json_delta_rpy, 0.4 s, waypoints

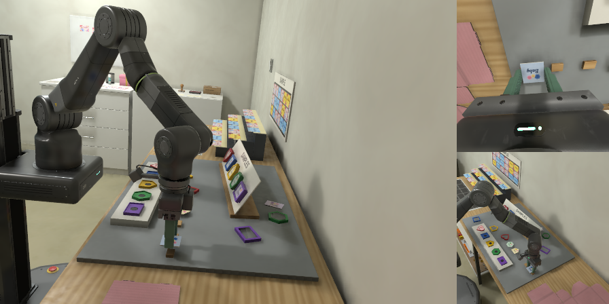R 510 -425 50, 0 0 -100, 0 100 0, 44. Base. Camera 597 -1148 487, 3 96 -29, 99 0 10

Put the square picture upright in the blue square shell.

{"arm": {"position": {"x": -44.8, "y": 152.0, "z": 24.2}, "rotation": {"roll": 0.1, "pitch": 0.1, "yaw": 0.1}, "grip": 0.36}, "base": {"forward": 0.0, "left": -0.2, "turn_left": 0.0}}
